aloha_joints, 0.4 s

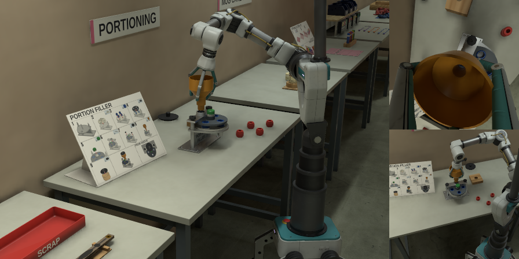R joints 126 24 -105 94 -76 88 108, 541 -31 223, 22 -12 -97, -72 65 -24, 54, tips 0 -39 198, 29 18 198, -23 14 196. Torso joints 296. Base. Camera 656 2280 900, -4 -94 -34, -100 4 0
[2.201, 0.423, -1.836, 1.646, -1.330, 1.537, 1.883, 0.31, 0.000, -0.039, 0.198, 0.029, 0.018, 0.198, -0.023, 0.014, 0.196, 0.296, 0.000, 0.000, 0.000]

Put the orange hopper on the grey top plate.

[2.186, 0.421, -1.843, 1.654, -1.344, 1.523, 1.893, 0.22, 0.000, -0.021, 0.195, 0.014, 0.008, 0.195, -0.013, 0.008, 0.195, 0.296, 0.000, 0.000, 0.000]
